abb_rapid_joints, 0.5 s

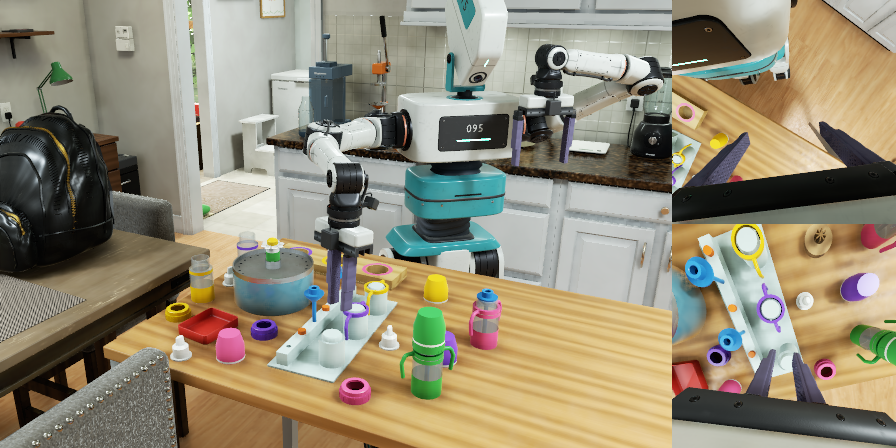R joints 98 46 -104 47 -83 86 -116, 586 -481 128, 3 -5 -100, 90 44 0, 31. L joints 127 40 -84 122 -49 98 -92, 276 129 316, 0 0 -100, 0 100 0, 128. Torso joints 400. Base. Camera 1735 -760 715, -92 22 -33, 23 97 0
T_ROB_R: MoveAbsJ [98.3,45.6,-104.2,46.8,-83.3,86.4,-115.6], vmax, fine, tool0;
T_ROB_R: g_MoveTo 30.7;
T_ROB_L: MoveAbsJ [127.2,39.6,-83.8,122.4,-49.2,98.3,-92.4], vmax, fine, tool0;
T_ROB_L: g_MoveTo 128.0;
Set_torso [400.0];
Set_base [0.0,0.0,0.0];

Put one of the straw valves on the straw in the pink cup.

T_ROB_R: MoveAbsJ [93.2,55.2,-103.4,47.3,-81.8,83.0,-124.6], vmax, fine, tool0;
Set_base [-0.1,0.0,0.0];
